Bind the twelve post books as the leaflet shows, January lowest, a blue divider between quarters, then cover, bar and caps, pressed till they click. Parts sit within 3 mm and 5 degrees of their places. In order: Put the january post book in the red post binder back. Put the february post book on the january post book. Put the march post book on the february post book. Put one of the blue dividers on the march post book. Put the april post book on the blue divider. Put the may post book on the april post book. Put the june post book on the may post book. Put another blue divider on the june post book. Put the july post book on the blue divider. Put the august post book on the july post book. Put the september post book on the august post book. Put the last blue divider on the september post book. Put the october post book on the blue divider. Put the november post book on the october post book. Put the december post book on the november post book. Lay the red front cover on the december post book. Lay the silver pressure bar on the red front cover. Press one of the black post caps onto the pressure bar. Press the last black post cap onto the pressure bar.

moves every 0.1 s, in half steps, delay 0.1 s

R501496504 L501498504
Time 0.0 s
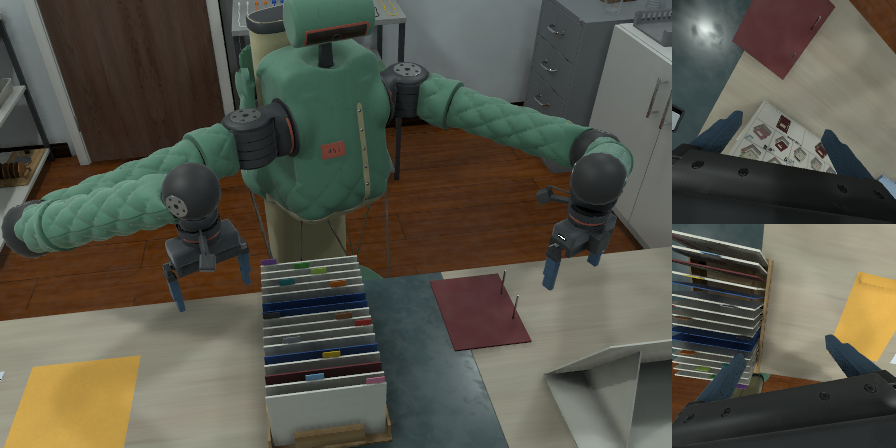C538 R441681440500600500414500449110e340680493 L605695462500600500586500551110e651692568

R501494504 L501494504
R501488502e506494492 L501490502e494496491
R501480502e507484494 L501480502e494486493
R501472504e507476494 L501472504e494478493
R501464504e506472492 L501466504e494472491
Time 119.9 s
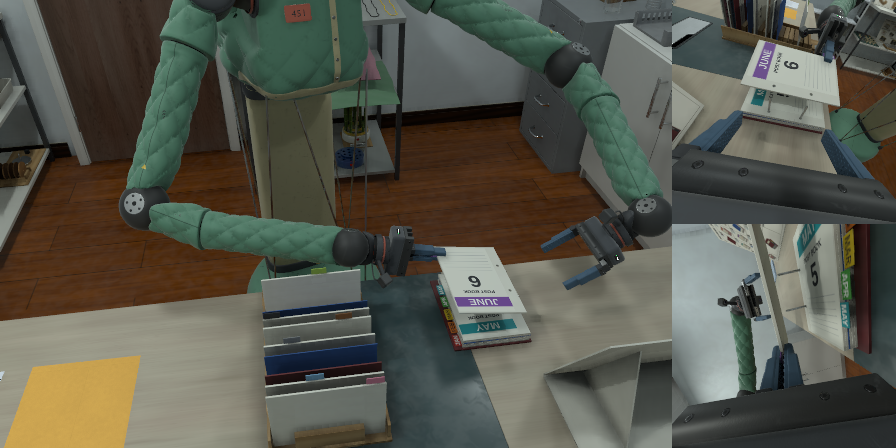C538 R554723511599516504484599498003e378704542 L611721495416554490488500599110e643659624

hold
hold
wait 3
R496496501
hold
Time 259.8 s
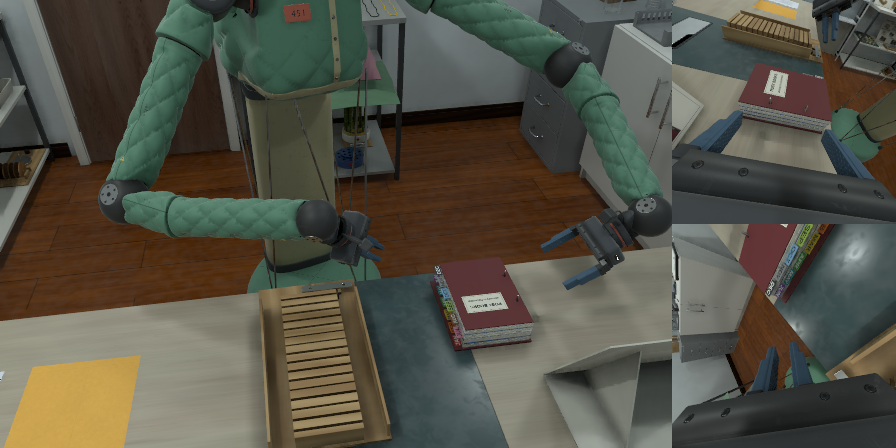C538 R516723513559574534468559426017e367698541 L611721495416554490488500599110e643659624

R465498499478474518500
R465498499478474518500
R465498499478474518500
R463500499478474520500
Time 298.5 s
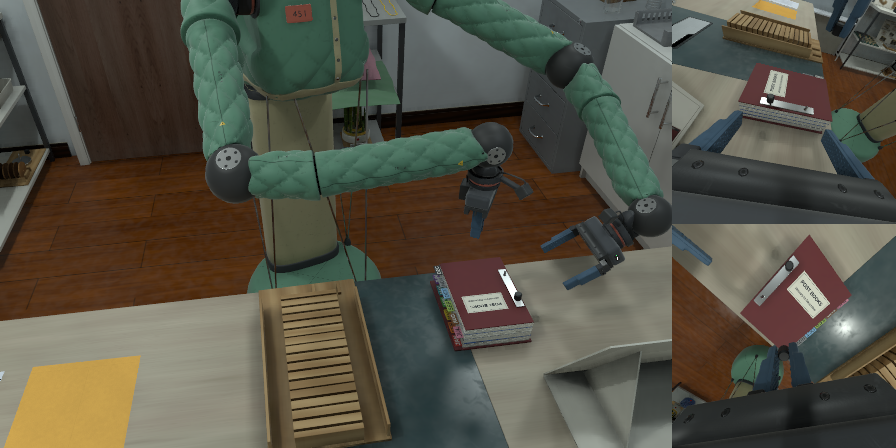C538 R571704505500600500462500408015e442657504 L611721495416554490488500599110e644659624

R579574502499486498500
R560574501498490499500
R539570500e556520531
R516560500499498498500
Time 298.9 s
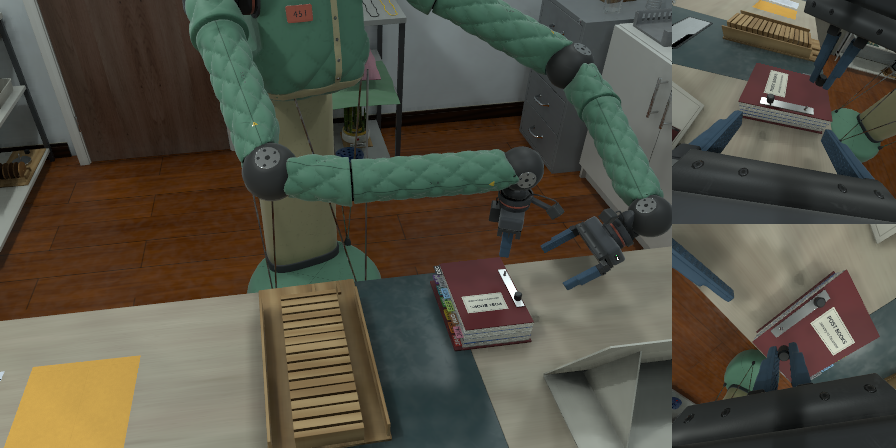C538 R587719505499600500471500404015e459661511 L611721495416554490488500599110e644659624

R502544499
R497528503
R496510501
hold
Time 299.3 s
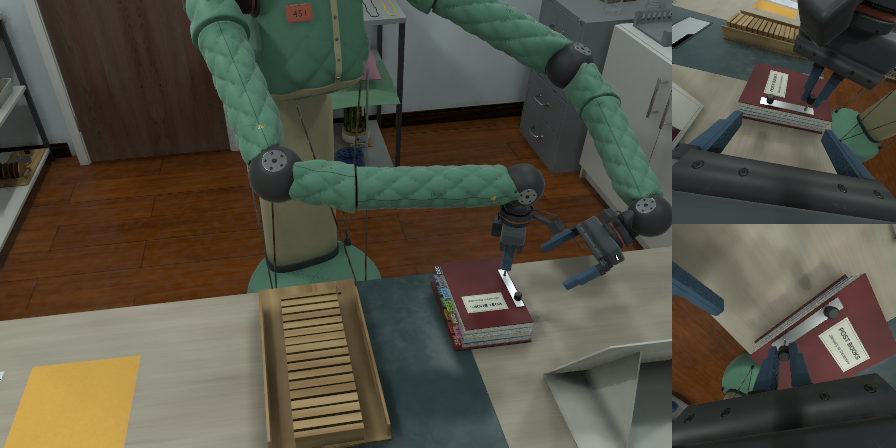C538 R589728505500600500471500404015e462664513 L611721495416554490488500599110e644659624

R498498501
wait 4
R496496501
R494496502
hold
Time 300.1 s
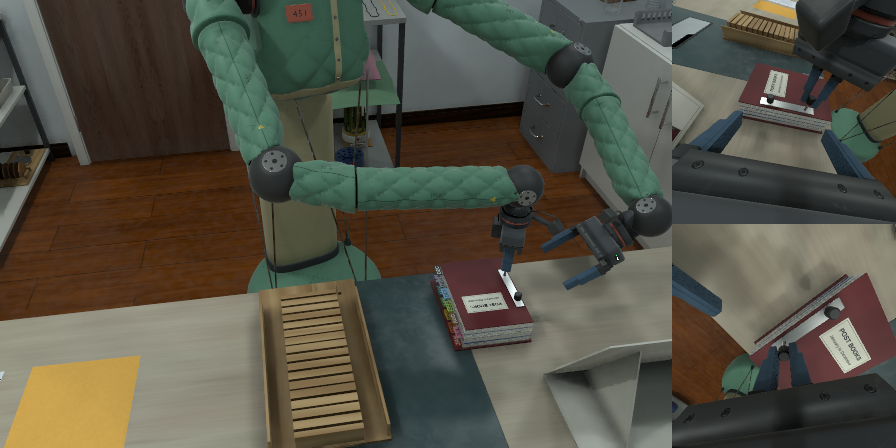C538 R588728505500600500471500404015e462665514 L611721495416554490488500599110e644659624

hold
R498496501
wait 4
R501500502
R502504501
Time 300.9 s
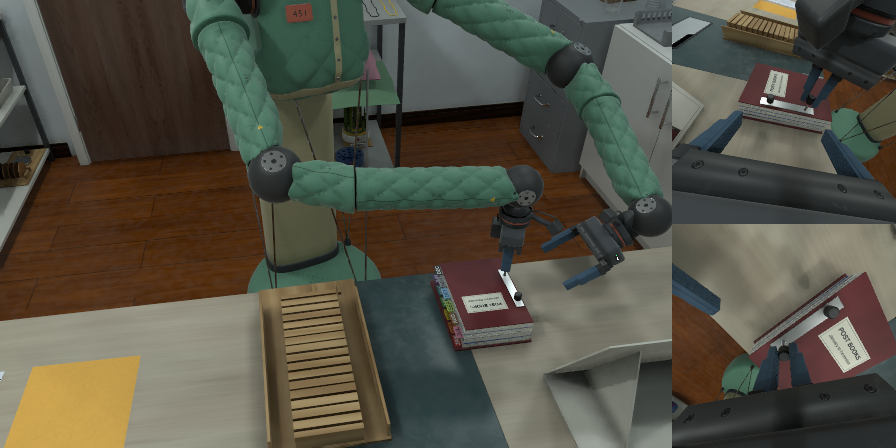C538 R588728505500600500471500404015e461665514 L611721495416554490488500599110e644659624

R503508503
R499508502
R496506501
R496504501
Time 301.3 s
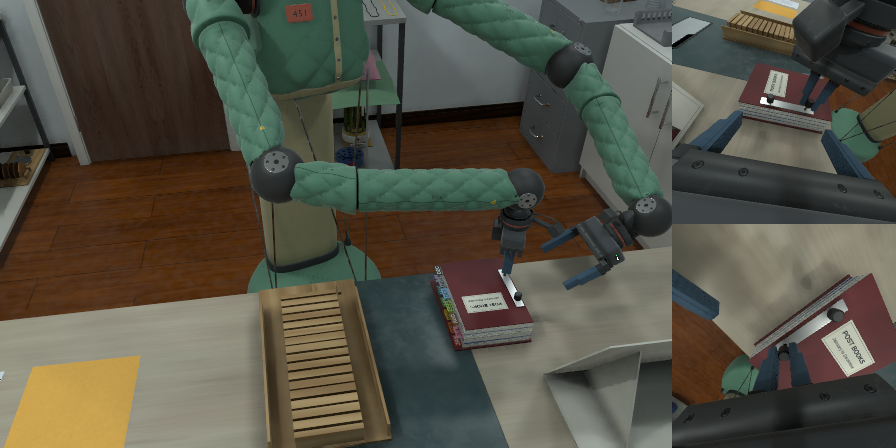C538 R589730505500600500471500404015e462665514 L611721495416554490488500599110e644659624

R496506501
R499506502
R498508501
R498506501
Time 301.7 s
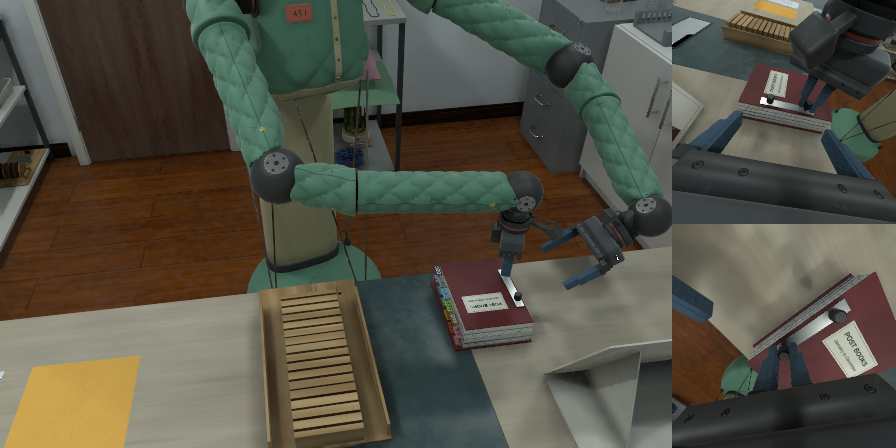C538 R589732505500600500471500404015e462666515 L611721495416554490488500599110e644659624

R498506501
hold
hold
R498504501
R498508501
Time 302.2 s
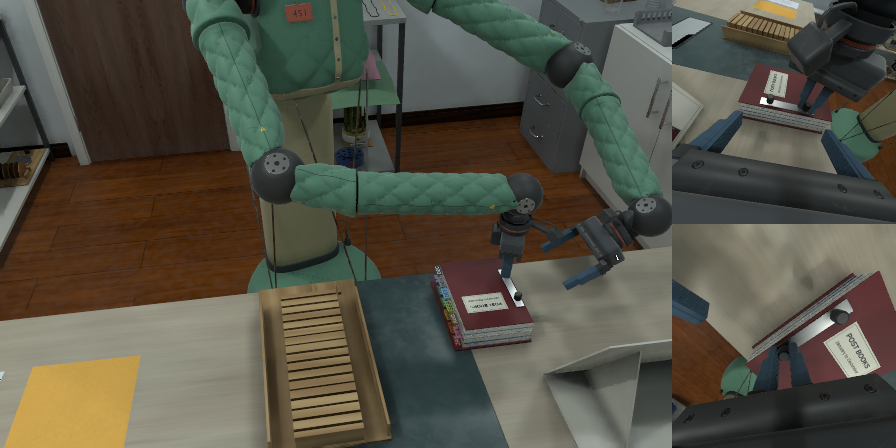C538 R589733505500600500471500404015e462667515 L611721495416554490488500599110e644659624

R498508501
R498510501
hold
hold
R498504501
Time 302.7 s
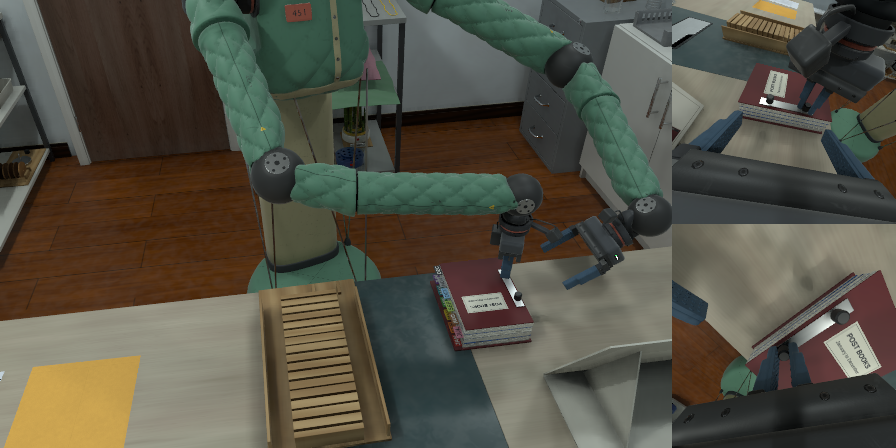C538 R589733505500600500471500404015e463667515 L611721496416554490488500599110e643659624

R498502501
R498500501
hold
hold
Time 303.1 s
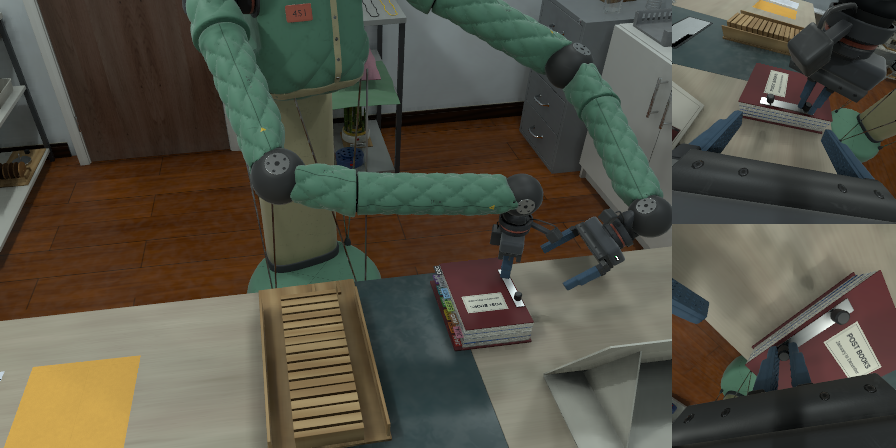C538 R589733505500600500471500404015e462667515 L611721495416554490488500599110e643659624

R498496501
R498494501
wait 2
R500496500
R500500500
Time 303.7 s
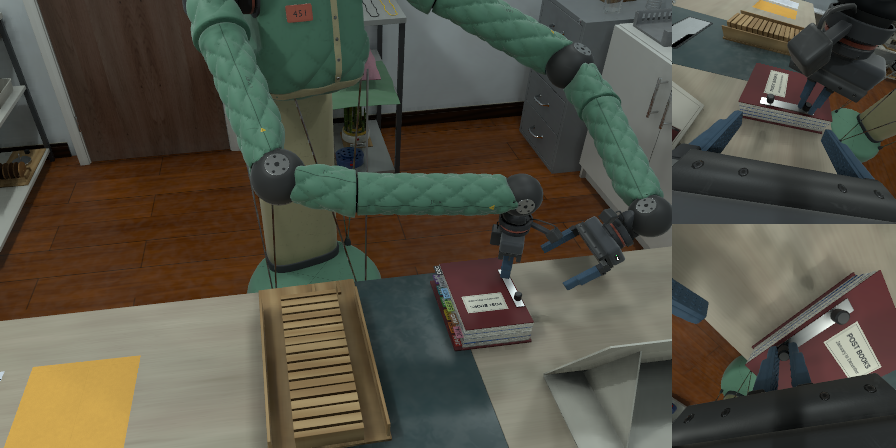C538 R589733505500600500471500404015e462667515 L611721495416554490488500599110e644659624

hold
hold
R498502501499500498525
hold
hold
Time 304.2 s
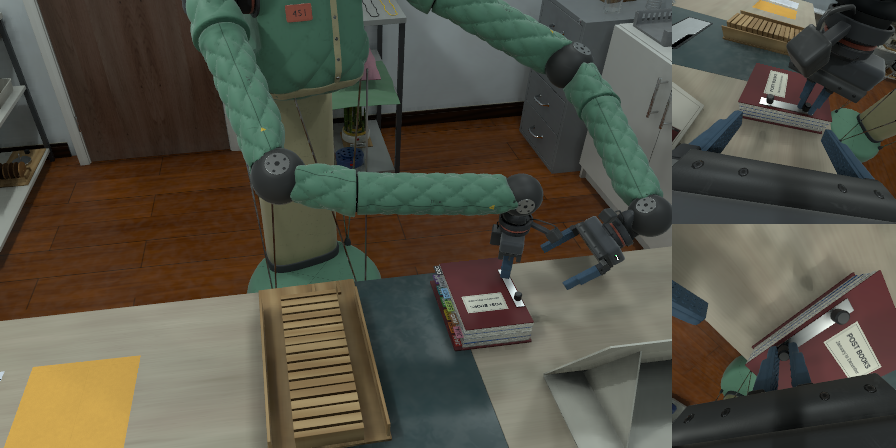C538 R589733505500600500471500404015e462667515 L611721495416554490488500599110e644659624

hold
hold
hold
R498492501 L499494502
